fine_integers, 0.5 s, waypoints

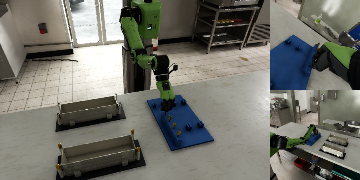R 743 -243 110, 0 0 -100, 98 -20 0, 6, tips 15 36 124, 21 57 125, 4 57 125, -13 52 121. Base. Camera 1286 -664 712, -73 33 -60, 41 91 0
74324,-24326,10951,-24331,-19871,28,605,1527,3603,12417,2096,5740,12536,363,5676,12524,-1277,5151,12148,0,0,0

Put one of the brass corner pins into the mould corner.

74224,-24619,17267,-24367,-19823,7,0,1529,4145,12249,2075,5465,12452,396,5393,12420,-1278,5143,12149,23,0,-4
